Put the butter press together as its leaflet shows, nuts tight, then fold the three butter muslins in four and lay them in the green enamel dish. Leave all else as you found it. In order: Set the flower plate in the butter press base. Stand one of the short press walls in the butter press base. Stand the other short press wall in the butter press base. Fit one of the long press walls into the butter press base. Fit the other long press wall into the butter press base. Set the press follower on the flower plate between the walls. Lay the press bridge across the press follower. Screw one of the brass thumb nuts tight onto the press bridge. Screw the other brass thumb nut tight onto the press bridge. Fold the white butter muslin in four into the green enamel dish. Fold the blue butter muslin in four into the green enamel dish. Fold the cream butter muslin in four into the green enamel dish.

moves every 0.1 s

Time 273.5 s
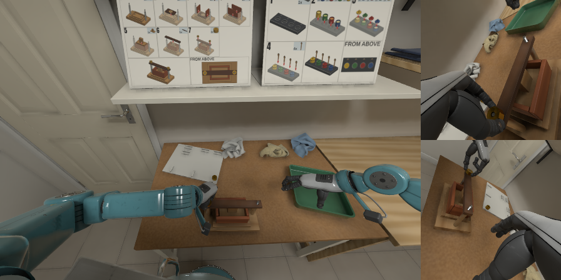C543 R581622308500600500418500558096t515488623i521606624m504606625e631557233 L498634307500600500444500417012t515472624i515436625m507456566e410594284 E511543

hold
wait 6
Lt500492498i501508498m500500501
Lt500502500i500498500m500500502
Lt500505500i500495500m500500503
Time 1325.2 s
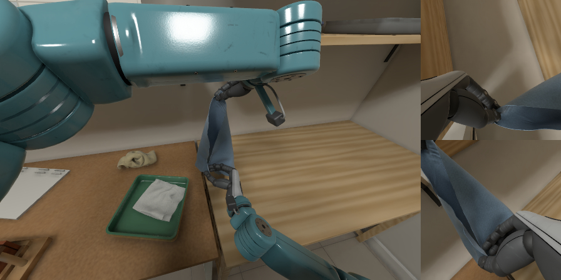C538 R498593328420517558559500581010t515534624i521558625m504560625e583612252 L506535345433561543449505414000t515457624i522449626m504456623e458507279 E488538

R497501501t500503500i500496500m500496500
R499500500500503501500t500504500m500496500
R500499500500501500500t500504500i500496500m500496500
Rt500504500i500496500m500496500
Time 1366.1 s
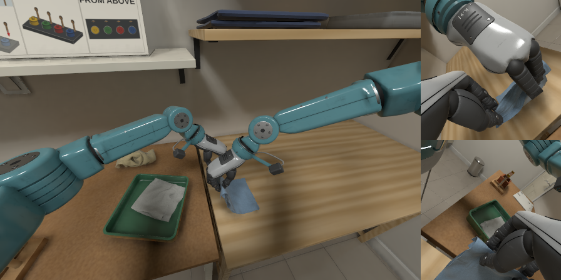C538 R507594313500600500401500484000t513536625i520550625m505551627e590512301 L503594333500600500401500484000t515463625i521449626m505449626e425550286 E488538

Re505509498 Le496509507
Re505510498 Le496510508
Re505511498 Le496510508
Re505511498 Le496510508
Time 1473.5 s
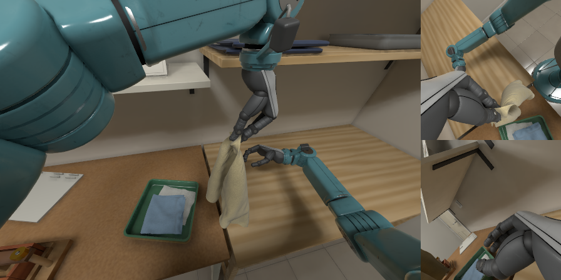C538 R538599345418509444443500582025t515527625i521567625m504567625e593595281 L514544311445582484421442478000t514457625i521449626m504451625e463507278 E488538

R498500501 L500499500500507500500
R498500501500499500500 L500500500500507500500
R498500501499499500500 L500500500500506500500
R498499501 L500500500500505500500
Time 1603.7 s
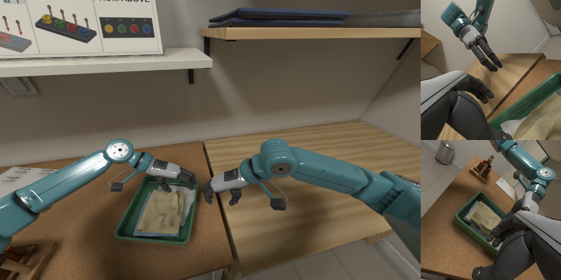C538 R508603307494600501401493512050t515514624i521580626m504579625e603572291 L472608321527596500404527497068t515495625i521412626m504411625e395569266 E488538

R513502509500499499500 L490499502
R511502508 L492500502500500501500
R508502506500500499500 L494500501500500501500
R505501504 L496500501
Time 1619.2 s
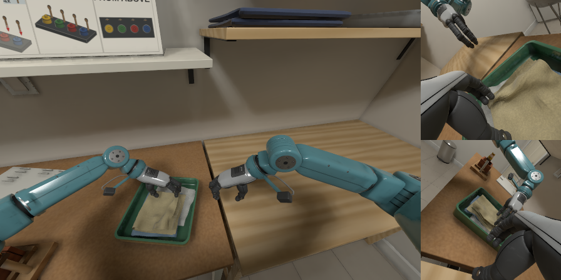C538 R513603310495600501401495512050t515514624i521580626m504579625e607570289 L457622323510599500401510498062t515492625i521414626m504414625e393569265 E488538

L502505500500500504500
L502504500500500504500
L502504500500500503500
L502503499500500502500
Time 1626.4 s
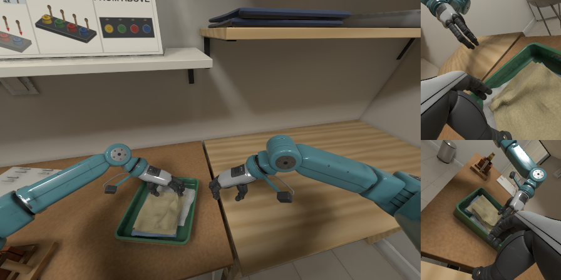C538 R513603310495600501401495512050t515514624i521580626m504579625e607570289 L459620323509600500400509498077t516492624i521400626m504401625e394568266 E488538

L502500501500500496500
L503499502500500495500
L504499502500500494500
L504499502500500493500
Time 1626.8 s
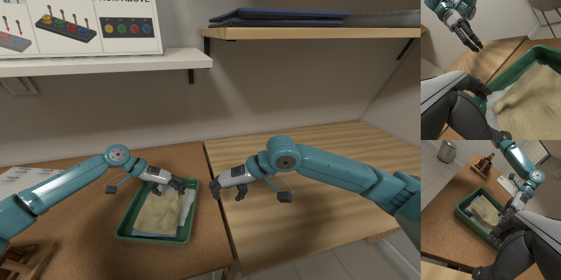C538 R513603310495600501401495512050t515514624i521580626m504579625e607570289 L460620324517599500401517498077t516492624i521400626m504401625e394570265 E488538

L504500502500500493500
L504499502500500493500
L505499502500500493500
L505500502500500493500
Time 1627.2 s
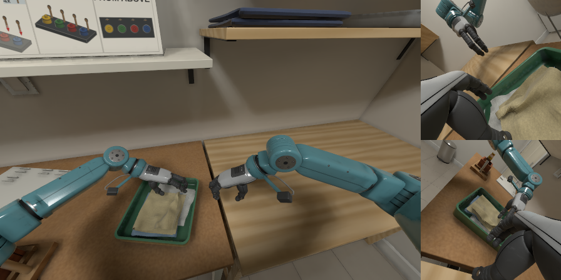C538 R513603310495600501401495512050t515514624i521580626m504579625e607570289 L463619325527596500404527498077t516492624i521400626m504401625e395573264 E488538

L505501501501500494500
L505502501501500495500
L505501501500500496500
L505502501500500496500
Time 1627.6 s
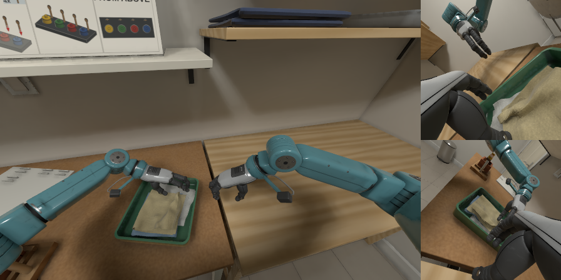C538 R513603310495600501401495512050t515514624i521580626m504579625e607570289 L465620325534594501406534498077t516492624i521400626m504401625e397575264 E488538

L505503501500500496500
L505503502500500496500
L505502502500500496500
L505503501500500497500
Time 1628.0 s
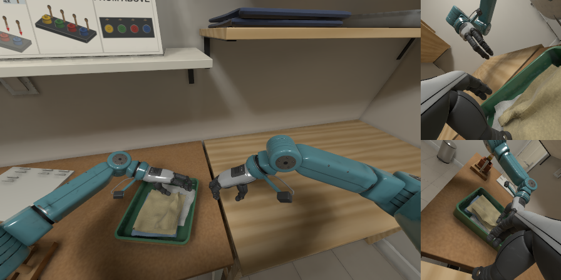C538 R513603310495600501401495512050t515514624i521580626m504579625e607570289 L467621326539592501408539498077t516492624i521400626m504401625e399578264 E488538

L506503500500500498500
L506502500
L506502501
L506502500
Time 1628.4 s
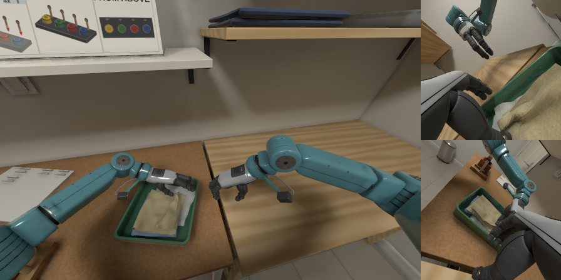C538 R513603310495600501401495512050t515514624i521580626m504579625e607570289 L470622326541591501409541498077t516492624i521400626m504401625e400579264 E488538

L506501500
L506499500
L506498500
L506498500
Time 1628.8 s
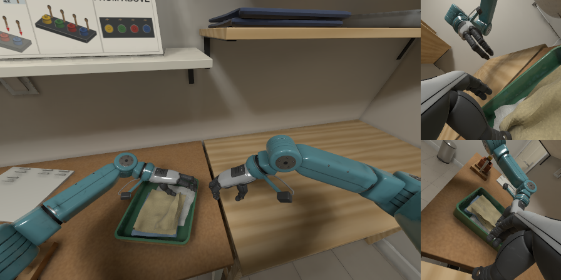C538 R513603310495600501401495512050t515514624i521580626m504579625e607570289 L472622326541591501409541498077t516492624i521400626m504401625e401579265 E488538

L505498499
L505498499
L504498500
L504498500
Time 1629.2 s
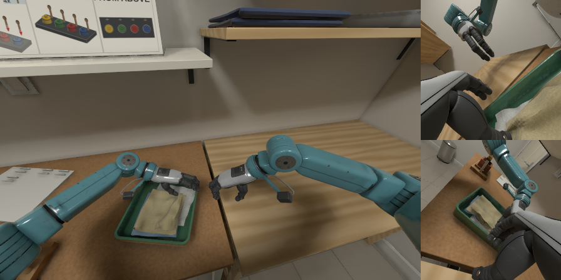C538 R513603310495600501401495512050t515514624i521580626m504579625e607570289 L474621326540591501409540498077t516492624i521400626m504401625e402579265 E488538

L503498500
L503498500
L502498500
hold
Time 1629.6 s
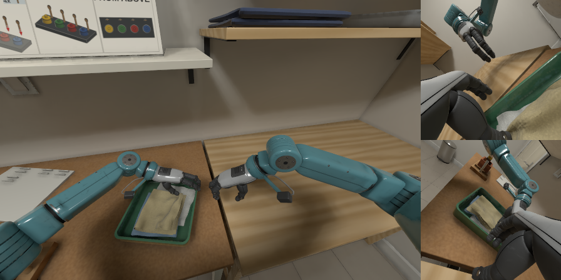C538 R513603310495600501401495512050t515514624i521580626m504579625e607570289 L475620326540591501409541498077t516492624i521400626m504401625e402579266 E488538

hold
L500500500
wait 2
L502501500e499497501
L503501499
L503501499
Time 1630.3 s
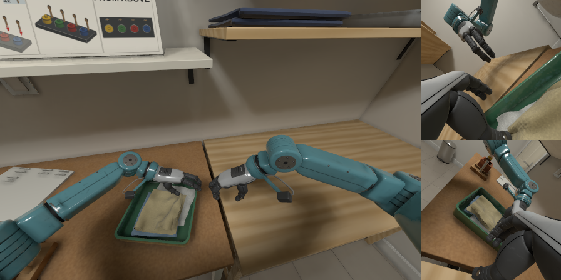C538 R513603310495600501401495512050t515514624i521580626m504579625e607570289 L476620326541591501409541498077t516492624i521400626m504401625e402578266 E488538

L504502500
L504502500
L503502500
L502501499
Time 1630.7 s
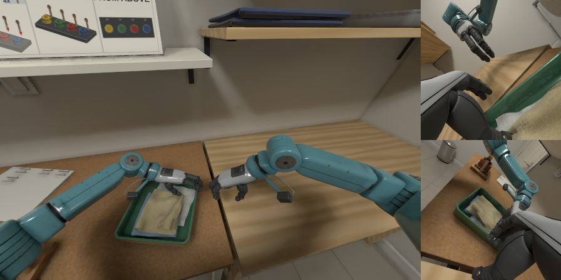C538 R513603310495600501401495512050t515514624i521580626m504579625e607570289 L477621326540591501409540498077t516492624i521400626m504401625e403579266 E488538

hold
hold
hold
L499498501
L498497501
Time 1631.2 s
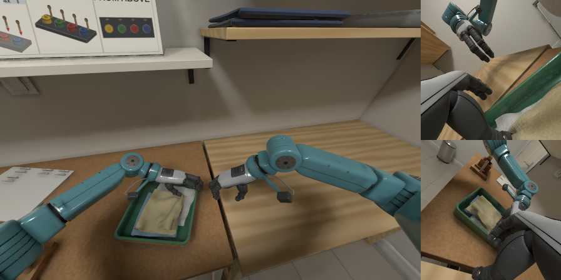C538 R513603310495600501401495512050t515514624i521580626m504579625e607570289 L478621326540591501409541498077t516492624i521400626m504401625e403579266 E488538

L497494501
L497493500
L496492500
L496492501500499501500
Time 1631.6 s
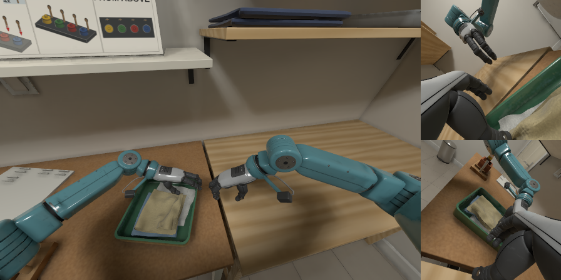C538 R513603310495600501401495512050t515514624i521580626m504579625e607570289 L476618326541591501409541498077t516492624i521400626m504401625e401578266 E488538

L496492501500499502500
L497492501500500502500
L497492500500501502500
L497492500500500502500
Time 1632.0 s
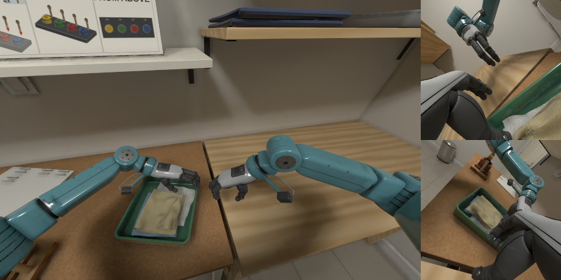C538 R513603310495600501401495512050t515514624i521580626m504579625e607570289 L475615326538593501408538498077t516492624i521400626m504401625e400575267 E488538

L497494501500500502500
L498496501
L499498500
hold
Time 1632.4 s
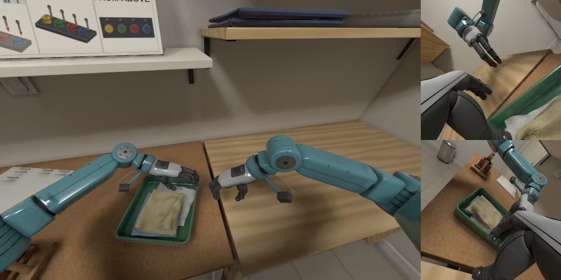C538 R513603310495600501401495512050t515514624i521580626m504579625e607570289 L474613326536593501407536498077t516492624i521400626m504401625e399574267 E488538

hold
hold
R501499500t500495500i500505500m500505500 L497499500500499501500t499512501i500502500m500502500
R502499500t500489500i500511500m500511500 L494496499500499502500t499517501i500497500m500496500
R503498501500501500500t500484500i500515500m500516500 L491494498500499503500t500516500i500494499m500493500
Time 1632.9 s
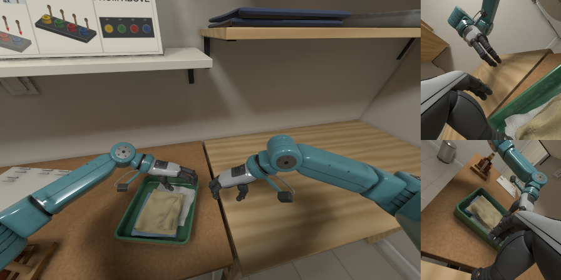C538 R513603310495600501401495512059t515510625i521584626m504584625e607570289 L472612326535594502406535497087t515503625i521400626m504401626e398573267 E488538

R504498502500502500500t500482500i500517500m500517500 L489492496499499504500t500510499
R506497502500502500500t500484499i500513499m500517500 L485491495499498506500
R507497501500502500500t500489498i500508499 L482490495500497507500
R507497501500502500500i500504499 L480489495500497507500e484484493
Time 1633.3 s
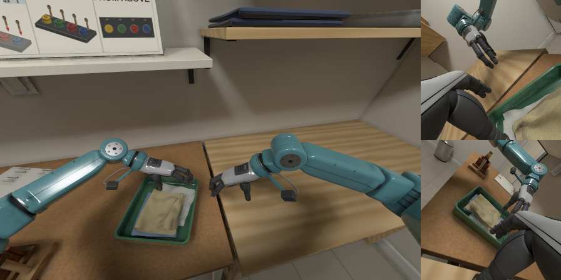C538 R516602311495600501401495515096t515490624i521601626m504605625e609568288 L466608324527596502404527494096t515512622i521395625m504394625e393569265 E488538

R507496502500502500500 L479489494499497506500e484484493
R507496502500502500500 L478490493499496505500
R508497502500502500500 L478491493499496505500
R508496502500503500500 L478491492499496504500
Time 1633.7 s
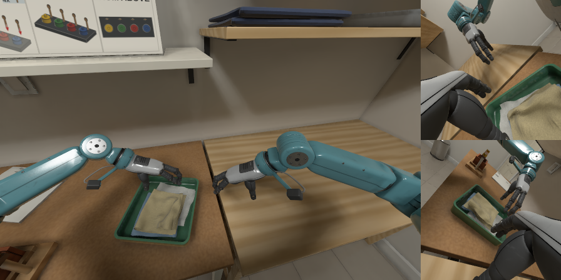C538 R519600312495600501402495518096t515487623i521605624m504606625e612566286 L457604321519598502403519488096t515512622i521396625m504394625e386563260 E488538

R508496502500503500500 L478492491499495503500
R508497502500502500500 L478492490499495503500
R508497501500502500500 L478492490500495503500
R507497501500503500500 L478493490500495503500
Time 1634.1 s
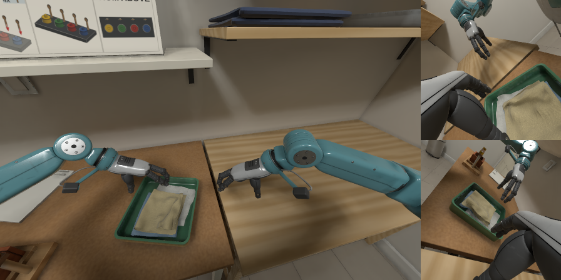C538 R522599312495600501402495521096t515487623i521605624m504606625e615564284 L447600317514599503403514481096t515512622i521396625m504394625e380560253 E488538

R507497502500503500500 L478494489499495503500
R507497502500502500500 L478495489499495503500
R507497502500502500500 L478495489499494503500
R506498501500502500500 L478495488499493502500e488489480
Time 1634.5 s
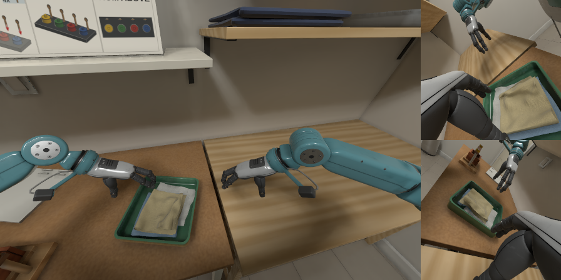C538 R525597313495600502403494525096t515487623i521605624m504606625e617562282 L437598313510599503404510473096t515512622i521396625m504394625e375557246 E488538

R506498501500502500500 L479496488499493502500
R506498501 L479496488499493502500
R505498501500501500500 L480497488499493502500
R504499501 L483497489499494502500
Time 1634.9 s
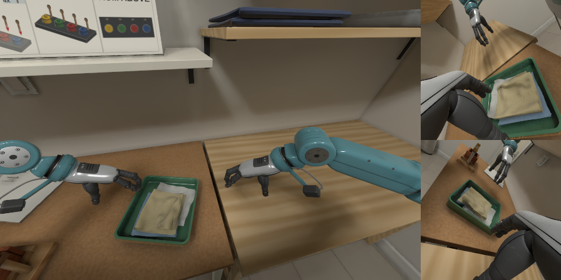C538 R527597314495600502404494527096t515487623i521605624m504606625e619561280 L428596307506600503408507462096t515512622i521396625m504394625e370553236 E488538

R503499501500501500500 L486498491499496502500
R502499501 L490498494499497501500
R501500501500501500500 L493499496500497500500
R501500501
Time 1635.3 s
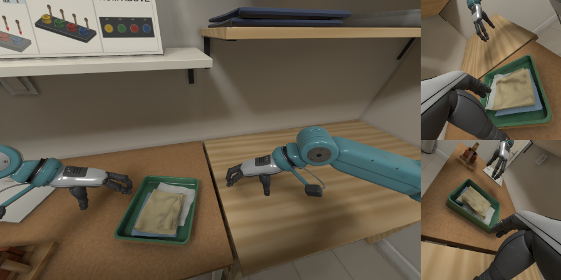C538 R528596314495600502404494528096t515487623i521605624m504606625e620560279 L423596304505600502410505457096t515512622i521396625m504394625e368551231 E488538

L499500499
hold
hold
L502501501500501500500
L504501503
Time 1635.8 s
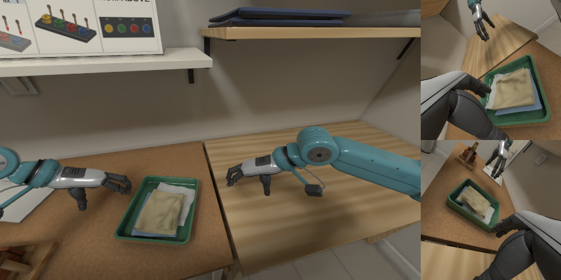C538 R529596314495600502404494528096t515487623i521605624m504606625e620560279 L423596304505600503410506457096t515512622i521396625m504394625e368552231 E488538

L506502505500502499500
L507502506500503498500
L509502507501504498500
L511503509501504498500
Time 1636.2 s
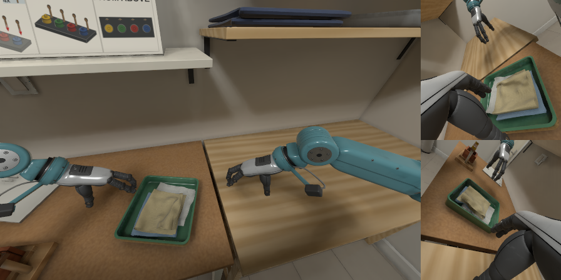C538 R529596314495600502404494528096t515487623i521605624m504606625e620560279 L426596307507600503408508461096t515512622i521396625m504394625e370553235 E488538

L514504510501505497500
L515504511501505497500
L516504512501506496500
L517504512501506496500
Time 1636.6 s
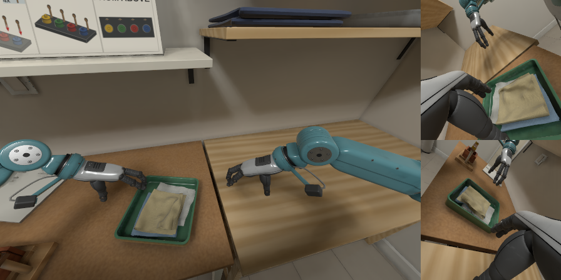C538 R529596314495600502404494528096t515487623i521605624m504606625e620560279 L433598312512599503406513468096t515512622i521396625m504394625e373556242 E488538

L518505512501506496500
L518505511502506496500e510505517
L518505511502506496500
L518505510501506497500
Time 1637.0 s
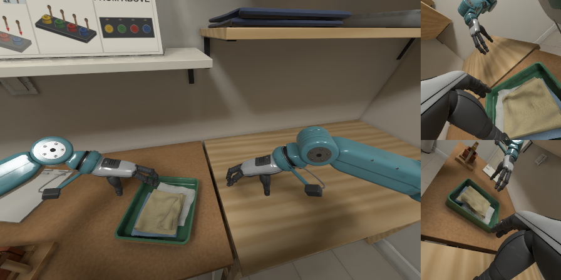C538 R529596314495600502404494528096t515487623i521605624m504606625e620560279 L441600317518598504404519477096t515512622i521396625m504394625e377559249 E488538

L520506510501505497500
L520505510501503496500
L521504510501503496500
L522504510500503496500
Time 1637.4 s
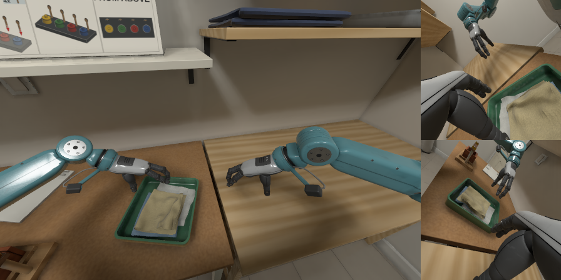C538 R529596314495600502404494528096t515487623i521605624m504606625e620560279 L450602321524597503404524484096t515512622i521396625m504394625e382563255 E488538

L523504511500503496500
L523504511501503496500
L524504510501503496500
L524505510501502496500e515504514
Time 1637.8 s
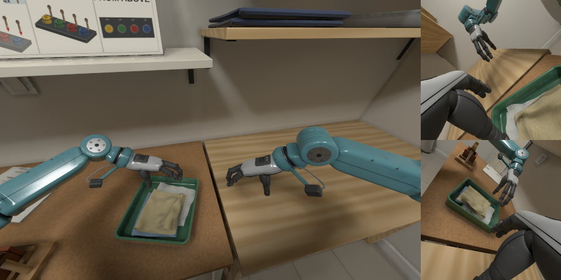C538 R529596314495600502404494528096t515487623i521605624m504606625e620560279 L460604325530596503405530488096t515512622i521396625m504394625e389567262 E488538

L523505510501502496500
L522505509501503497500
L521506508500503496500
L519506508500503496500
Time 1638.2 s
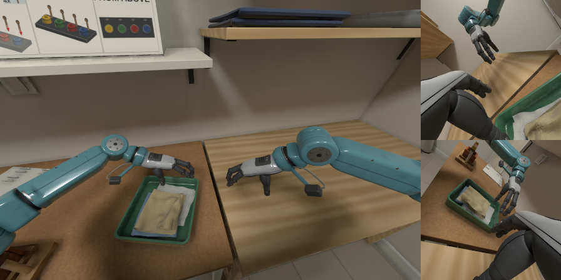C538 R529596314495600502404494528096t515487623i521605624m504606625e620560279 L470606329535594502407535492096t515512622i521396625m504394625e397569268 E488538

L517506507501503496500
L516507506501503496500
L514508504500502496500
L511510503500502497500
